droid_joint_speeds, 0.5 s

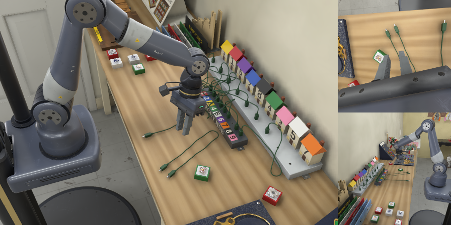R joints 16 30 90 -16 71 -26, 424 -165 993, -23 -21 -95, -30 94 -13, 22. Torso joints 511. Base. Camera 117 -913 1848, 24 68 -70, 94 -33 0

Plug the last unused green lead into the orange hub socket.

[0.00, 0.35, -0.02, -0.09, 0.08, -0.14, 0.80, 0.000, 0.000, 0.000, 0.000]
